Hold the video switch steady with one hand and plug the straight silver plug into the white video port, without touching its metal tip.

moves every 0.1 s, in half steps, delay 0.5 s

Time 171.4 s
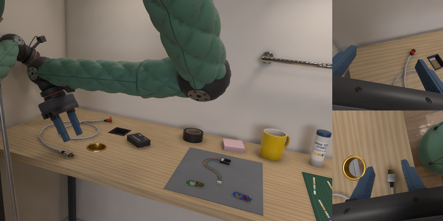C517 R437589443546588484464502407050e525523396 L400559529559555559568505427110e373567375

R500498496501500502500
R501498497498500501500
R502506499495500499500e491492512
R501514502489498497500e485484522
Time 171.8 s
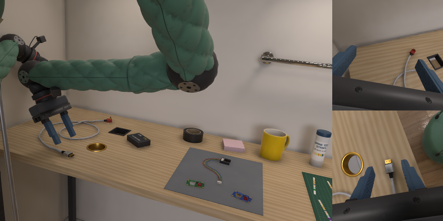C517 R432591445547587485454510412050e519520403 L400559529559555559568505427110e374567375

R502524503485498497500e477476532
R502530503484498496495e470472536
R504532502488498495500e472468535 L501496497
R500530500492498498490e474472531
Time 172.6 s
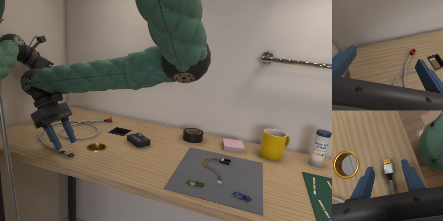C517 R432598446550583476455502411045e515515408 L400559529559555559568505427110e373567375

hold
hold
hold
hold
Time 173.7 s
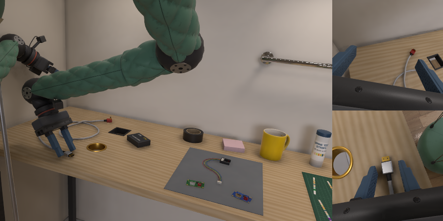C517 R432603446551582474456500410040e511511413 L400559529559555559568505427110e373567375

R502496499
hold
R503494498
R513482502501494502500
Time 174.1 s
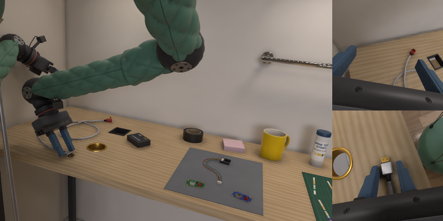C517 R432603446551582474455500411022e511510414 L400559528559555559568505427110e373567375

R526468505501486502500e518456522
R546464508500472500500e527424535
R564468511499460498500e536422530
R581478513499450498500
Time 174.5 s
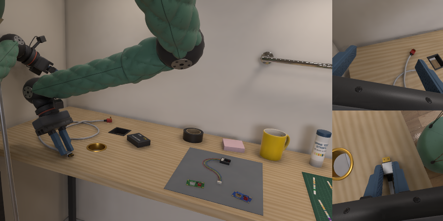C517 R432603446550582473454499411019e511508415 L400559529559555559568505427110e374567375

R591486514500446500500
R595488512502444499500
R596488509501444497500e572454484
R591490505501444497500e568456481
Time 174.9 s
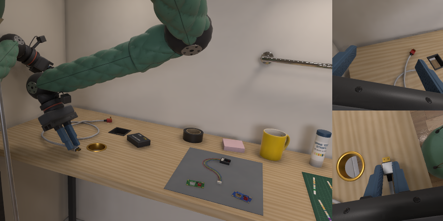C517 R439598448554582481468500405019e516500418 L400559529559555559568505427110e374567375

R586494501502444496500e563448484
R585494499501442495500e566450478
R585496499501442495500e581478453
R581498504502444496500e597506425
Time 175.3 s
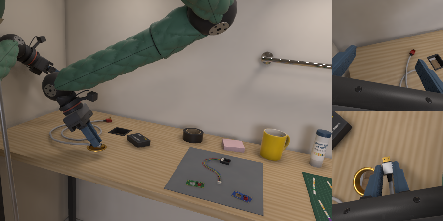C517 R458595451557582504506500400019e528487420 L400559528559555559568505427110e373567375

R577498509504442495500e603518407
R559496510503442498500e588510416
R538498510504444500500e568496435 L502496496
R525496515503442501500e552478454 L515502489498500501500
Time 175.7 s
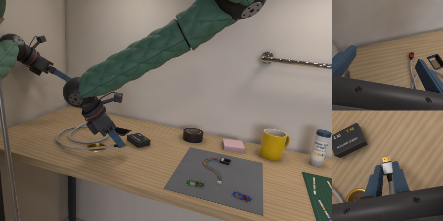C517 R476594452553580527546500411019e543476416 L400559529559555559568505427110e373567375

R521496516503442501500e542462469 L530506480497500502500
R519496517503442501500 L553512464496502505500
R522498515503442501500 L574516452494504506500
R522496515501442502500 L588520444492504507500e537500469
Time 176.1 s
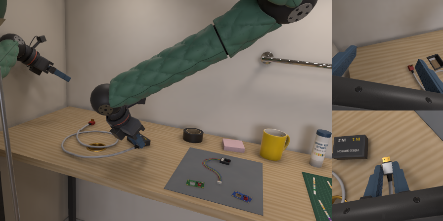C517 R490594454539578548577500437019e563477400 L400558528559555559568505427110e373567375

R522498515501442502500 L591522442491502508500e501504474
R519498517500442500500 L590524440491502508500e498504476
R517496518502442499500 L589526441491504508500e501502478
R517494518503442501500 L590526443491504508500e511500482
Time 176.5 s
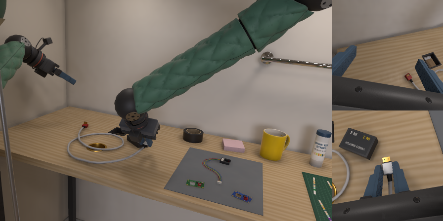C517 R495594458517577561596500473019e573470391 L409561523558558557567505426110e377567372

R519498512501442502500 L590528443491504508500e500502488
R517496513500442500500 L590530440492504507500e501502490
R514496513500442500500 L590530443492504507500e501500497
R513496514502442499500 L588530444491502505500e498500504
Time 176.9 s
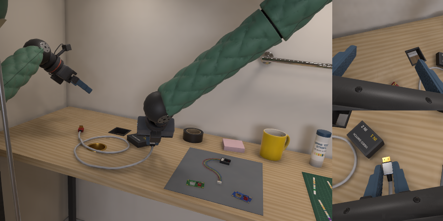C517 R499594461491577564599501514019e580461387 L428566512556564552566504425110e380568364

R513498514503442501500 L585532444490502506500e506498506
R512496516500444500500 L587534443491504508500e506498510
R515496521500444500500 L590534443492504507500e512496512
R512496528500446500500 L584534446492504507500e508498518
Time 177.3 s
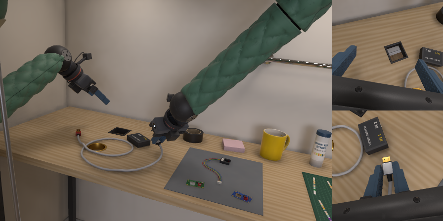C517 R503594464465576555585500553019e583454384 L447572500553570547564503423110e381569359

R509498527500450500500 L575532450492502507500e516496516
R501496522500460500500 L555522463493502504500e510496522
R496494516500472500500 L538514473497502502500e508496518
R495496507 L515504486
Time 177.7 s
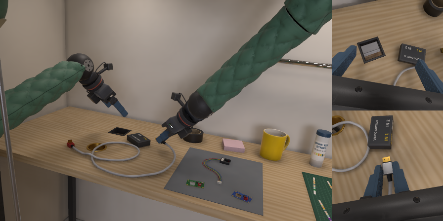C517 R506594468446575537557500582019e585456381 L466579489550576541563501422110e381569358

R496496500500496500500 L503500494
hold
R499496498 L499496498
hold
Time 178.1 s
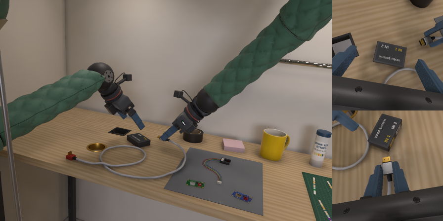C517 R508594473437575518527500596019e582461383 L481586480547580537561500421110e382569359

hold
R496498500 L496496500
R494496501
hold
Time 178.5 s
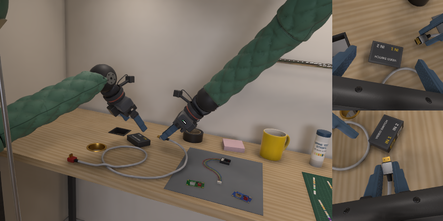C517 R508594474436575516524500597019e581462384 L482587479547580537561500421110e382569359

hold
hold
L497496499
hold
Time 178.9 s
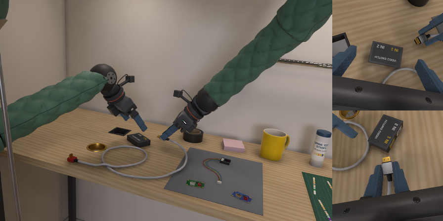C517 R508594474436575516524500597019e581462385 L482587479547580537561500421110e382569359

hold
hold
hold
hold
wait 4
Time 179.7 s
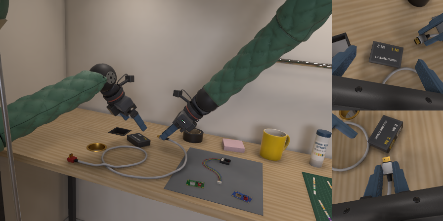C517 R508594474436575516524500597019e581462385 L482586479547580537561500421110e382569359

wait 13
L499498498
L503508501
L506522503
L510536506
R497498499499498498500 L510542506498500501491e508496518
R496498505499494498500 L506542503
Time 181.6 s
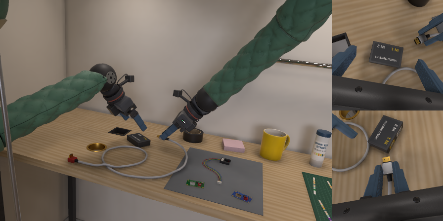C517 R507594474436575516524500597019e581462385 L482586479547580537561500421110e382569359

R495498512501486497500 L503540501499502498486
R494500522500476496500 L499534498
R495500531500468496500 L496526498500500500472
R490500534500464496500 L496512498
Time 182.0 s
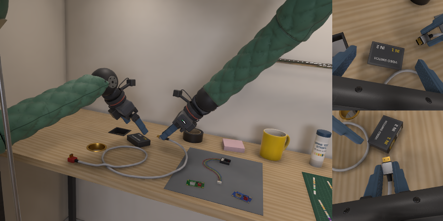C517 R507594474436575516524500597019e581462385 L484591480547580537561500421110e383568360

R491504533500462493500
R489504532500462493500e435524563
R486504531501462495500e433524560
R481504532501460495500
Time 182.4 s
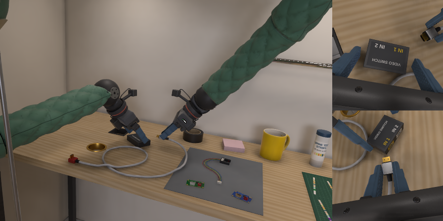C517 R507595477436576510515500599019e578463389 L485600481548580535560499420096e383568360

R479506531501460495500
R475506528501462495500
R474506522501462495500
R473504518503464494500
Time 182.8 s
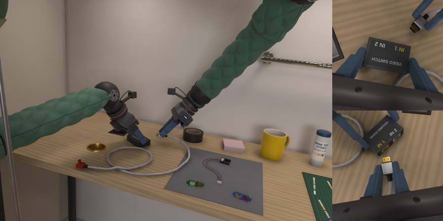C517 R505596484438578493489500599019e568466399 L485601481548580536561499421079e383568360

R474504515503464494500
R477506509502474496500e445538525
R479506500501484497500e462540510
R482508492
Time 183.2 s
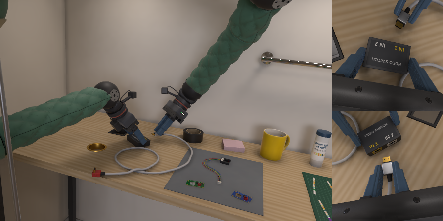C517 R502598491445580477461499592019e555470409 L485601481548580536561499421079e383568360

R479506491 L499504498
R484504493
hold
L496504498
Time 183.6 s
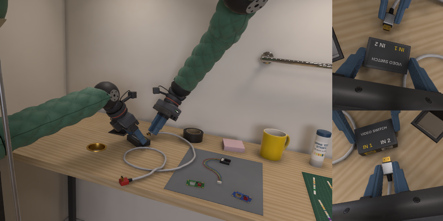C517 R497599494454582467441499581019e544473416 L485601481548580536561499421079e383568360

hold
hold
R497496499
hold
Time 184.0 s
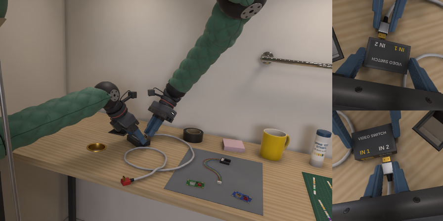C517 R493602493455583466439500579019e543476416 L485601481548580536561499421079e383568360

hold
hold
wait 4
R496496498
R495496496
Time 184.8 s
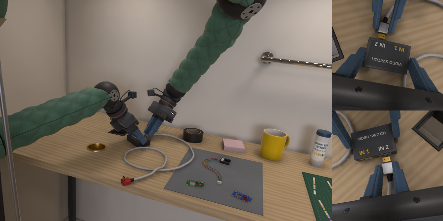C517 R493602493455583466439500579019e543476416 L485601481548580536561499421079e383568360

R494496494
R494496494
R493496495
R492496493
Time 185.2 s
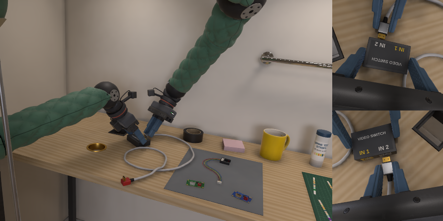C517 R493602493455583466439500579019e543476416 L485601481548580536561499421079e383568360

R492496493
R492496493
hold
hold
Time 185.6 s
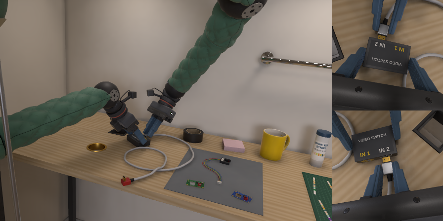C517 R492602492455583466439500579019e543475416 L485601481548580536561499421079e383568360

L499504498
hold
hold
R493496495499498503500 L500504500
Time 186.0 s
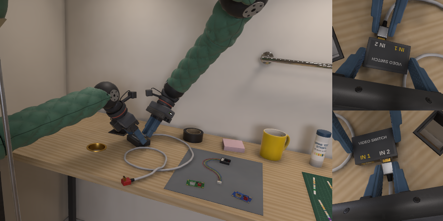C517 R491601492456583466439500579019e544475416 L485601481548580536561499421079e383568360

R491496492 L503504501502502499500
R488496491498500504500 L504504502
R487496489 L505504504
R484496488 L507504505502502499500e502498524
R484496488496498505500 L508504507
hold
R484498488
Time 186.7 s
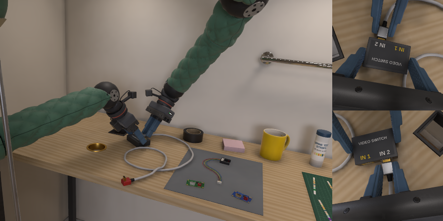C517 R491601492455583467439499579019e544475415 L485601481548580536561499421079e383568359

hold
L508504507502502496500
hold
hold
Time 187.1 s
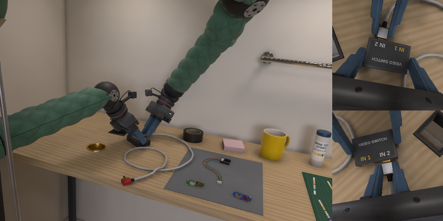C517 R491601491455583466439499579019e544475415 L485601481548580536561499421079e382568360

R483498487 L511504507
R480498486 L512504509502504496500
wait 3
R480498486494498506500 L515502510504502495500
R479498484 L516502512
hold
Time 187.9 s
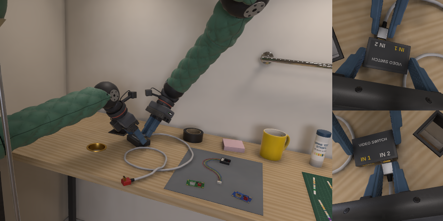C517 R491601491455583467439499579019e544475415 L485601481548580535560499420079e382568360

hold
hold
hold
R480500486
R480502486
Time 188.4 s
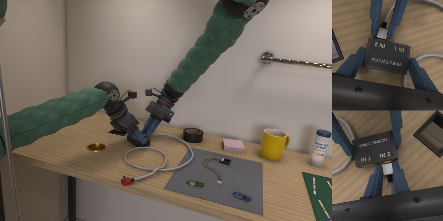C517 R491601491454582466439499580019e544475415 L485601481548580535560499420079e383568361

hold
hold
R484502488
hold
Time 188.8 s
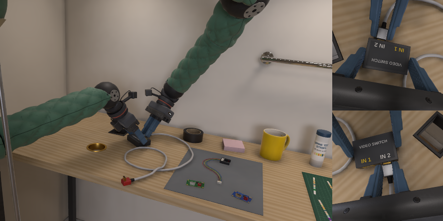C517 R490601491454582466439499580019e544475415 L485601481549580536560499420079e383568361

hold
R488502491 L507502505503502498500
R493500495498498501500 L504502502
R496498498500498500500 L500502500502500499500
R500496500 L496502498501500502500
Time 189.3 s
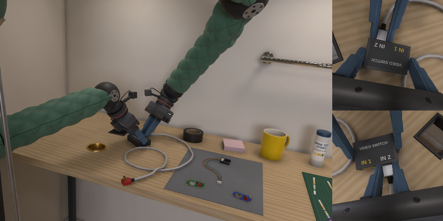C517 R490601491454582465439499579019e544476415 L486601481549580536560499420079e383568361

R500496500502500499500
hold
hold
L497496499500500500500
hold
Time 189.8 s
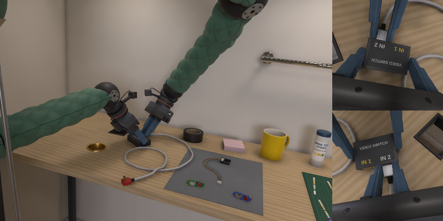C517 R490601491454582465438500579019e544476415 L486601481549580536560499420079e383568361

hold
R500496500
R500496500502500499517 L496496498500500500521
hold
hold
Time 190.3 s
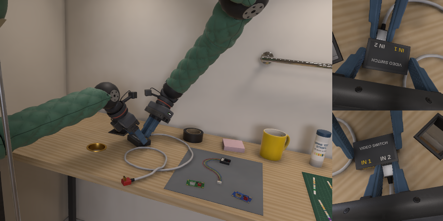C517 R490601491454582465438499579019e544476415 L486601481549580536560499420079e383568361

hold
R499496498499500498514 L499496498500500500510
R500486500 L495488496
R504472502 L492476493501498502500
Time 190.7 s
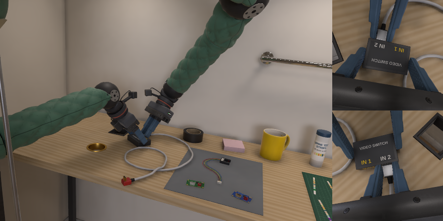C517 R490601491454582465439499579019e544475415 L486601482549580536560499420079e383568361

R507450505 L484456488
R510434506 L482436485e498500504
R511424507 L479424484e493500508
R509420508 L478422485e497500511
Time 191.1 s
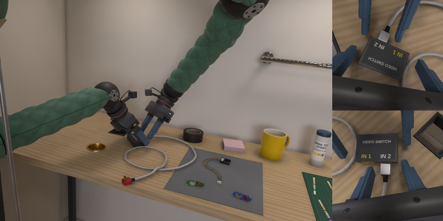C517 R490601491455582465439500579049e544475415 L485601481549580536560499420110e383568361

R506436506 L480438489
R505454504 L485456490
R503476501 L492476493
hold
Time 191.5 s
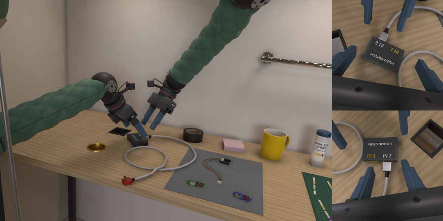C517 R492591492455582465439500579049e548469415 L483591479548580536561500420110e382569358

R496496498
hold
hold
hold
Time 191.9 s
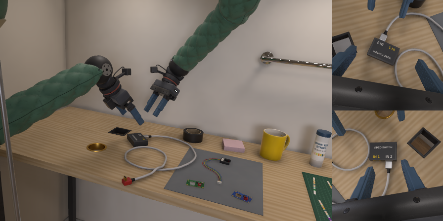C517 R494579494455582465439500579049e552461414 L479580477548580536561500420110e381569358

hold
R498496497
L496498498
hold
hold
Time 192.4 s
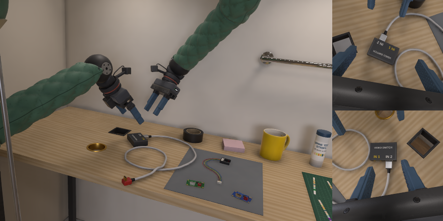C517 R494579494455582465439500579049e552460414 L479579477548580536561500420110e381569358

hold
hold
hold
hold
hold
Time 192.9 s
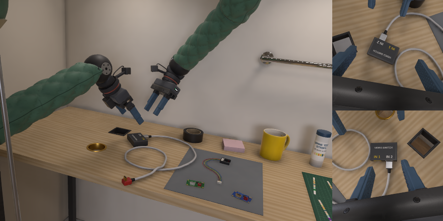C517 R494579494455582465439500579049e552460414 L479579476548580536561500420110e381569357

hold
hold
hold
hold
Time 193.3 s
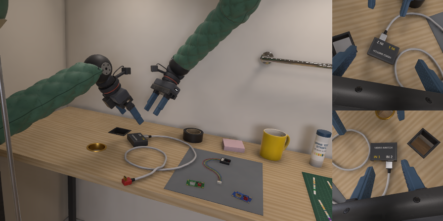C517 R494579494455582465439500579049e552460414 L479579477548580536561500420110e381569357

hold
hold
hold
hold
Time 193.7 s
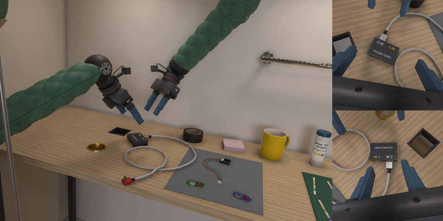C517 R494579494455582465439500579049e552460414 L479579477548580536561500420110e381569357

done
